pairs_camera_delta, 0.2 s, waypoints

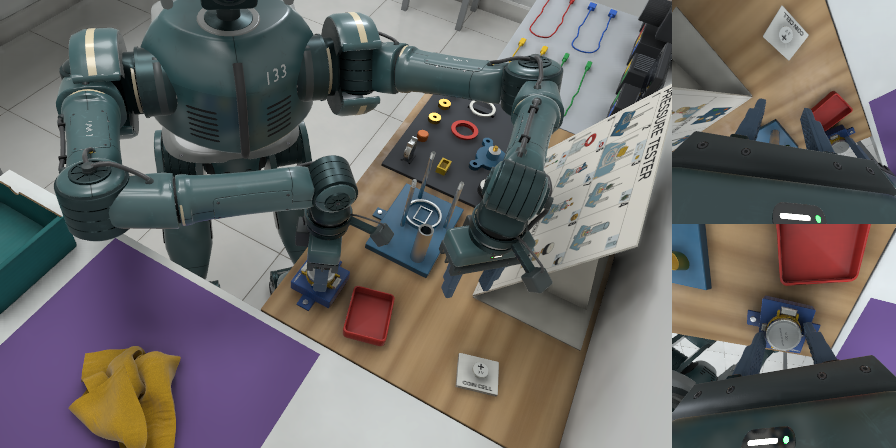R -23 74 909, -8 62 78, -7 78 -62, 54. L 193 89 809, -8 62 78, -97 14 -22, 50. Base. Camera 804, 8 -62 -78

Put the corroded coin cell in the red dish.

R: position x=+0 y=+0 z=+0 rotation rx=-1.0 ry=+7.4 rz=+9.4 | L: position x=+0 y=+0 z=+0 rotation rx=+0.0 ry=+0.0 rz=-0.1 | base forward=+0 left=+0 turn_left=+0.0
